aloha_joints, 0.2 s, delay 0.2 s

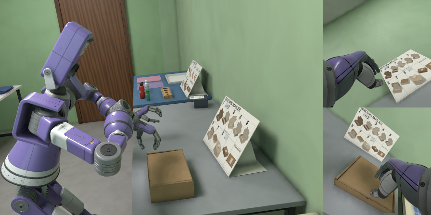R joints 88 36 -67 130 40 -103 77, 450 -65 188, 0 0 -100, 100 0 0, 39, tips 15 20 124, 21 73 126, 4 74 125, -12 74 122. L joints 50 78 -65 118 107 50 -42, 521 283 186, 87 -15 -47, -47 8 -88, 22, tips 15 -28 125, 21 -65 125, 4 -65 125, -12 -66 121. Torso joints 444. Base. Camera 463 -1263 779, 5 94 -33, 99 -8 -9
[0.869, 1.360, -1.130, 2.060, 1.873, 0.866, -0.737, 0.23, 0.015, -0.028, 0.125, 0.021, -0.065, 0.125, 0.004, -0.065, 0.125, -0.012, -0.066, 0.121, 1.542, 0.631, -1.176, 2.270, 0.690, -1.794, 1.347, 0.40, 0.015, 0.020, 0.124, 0.021, 0.073, 0.126, 0.004, 0.074, 0.125, -0.012, 0.074, 0.122, 0.444, 0.000, 0.000, 0.000]

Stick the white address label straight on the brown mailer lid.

[0.869, 1.361, -1.131, 2.061, 1.873, 0.867, -0.738, 0.23, 0.015, -0.028, 0.125, 0.021, -0.065, 0.125, 0.004, -0.065, 0.125, -0.012, -0.066, 0.121, 1.542, 0.632, -1.175, 2.271, 0.690, -1.795, 1.347, 0.40, 0.015, 0.021, 0.124, 0.021, 0.073, 0.126, 0.004, 0.074, 0.125, -0.012, 0.074, 0.122, 0.444, 0.012, 0.051, 0.001]
